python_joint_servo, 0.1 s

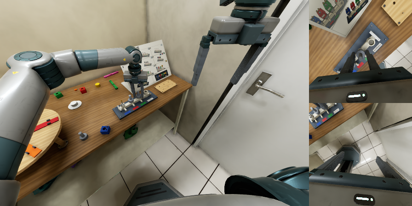R joints -12 137 40 125 -42 79 -121, 391 -269 315, 0 0 -100, -12 -99 0, 128. L joints 97 12 -99 79 -82 84 -125, 660 -1 56, 0 1 -100, -21 -98 -1, 42. Torso joints 636. Base. Camera 134 -16 513, 68 -12 -72, -18 -98 0
right.servo_j([-0.212, 2.384, 0.697, 2.183, -0.730, 1.382, -2.107])
right.gripper.move(0.128)
left.servo_j([1.694, 0.201, -1.729, 1.385, -1.436, 1.468, -2.183])
left.gripper.move(0.042)
torso.move(0.636)
base.move(0.000, 0.000, 0.000)

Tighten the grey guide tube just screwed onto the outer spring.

left.servo_j([1.705, 0.197, -1.749, 1.377, -1.415, 1.457, -1.633])
